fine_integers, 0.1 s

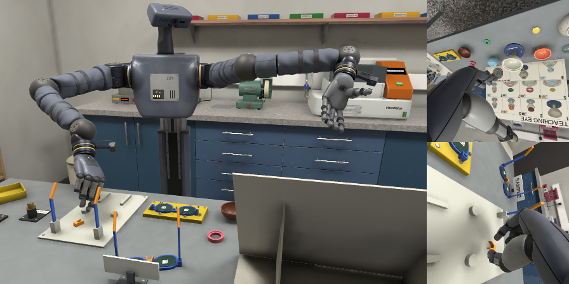R 687 -132 48, 35 -24 -91, 66 75 5, 10, tips 15 29 124, 15 65 126, 7 43 74, -10 40 66, -21 39 59. L 638 585 309, 99 -2 -15, 14 47 87, 96, tips 15 12 123, 21 -106 124, 4 -106 125, -13 -107 122, -28 -104 102. Base. Camera 1429 229 462, -96 -1 -29, -2 100 0
68673,-13243,4760,9680,25336,-1426,980,1511,2931,12388,1502,6480,12556,653,4340,7401,-968,4003,6610,-2100,3876,5949,63809,58490,30900,9349,15242,7746,9600,1503,1206,12306,2111,-10574,12420,397,-10628,12528,-1253,-10688,12156,-2812,-10442,10219,0,0,0

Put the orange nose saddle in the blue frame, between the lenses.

71275,-14135,4190,8124,25232,-1921,1003,1565,2919,12437,1527,6543,12527,648,4328,7397,-972,4008,6629,-2072,3876,5949,63849,58550,30813,9348,15252,7737,9600,1503,1206,12306,2111,-10574,12420,398,-10628,12528,-1253,-10688,12156,-2812,-10442,10219,-2,0,2
